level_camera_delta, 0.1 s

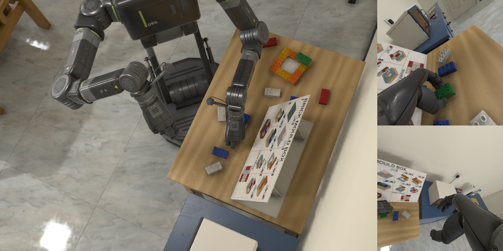R -270 1355 495, 0 100 0, 51 0 -86, 54, tips 15 12 124, 23 81 125, 6 81 125, -10 40 66, -22 39 59. L -85 1780 578, 0 100 0, 15 0 99, 25, tips 15 -27 124, 24 -68 125, 6 -68 125, -10 -40 59, -21 -39 54. Base. Camera 1801, -14 93 34, 99 15 0

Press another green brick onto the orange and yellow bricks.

R500500500500500500499t500500500i500500500m500500500r500500500l500500500 L500500500500500500485t504466486i497519493m499518493r500499497l500499498 B500500500
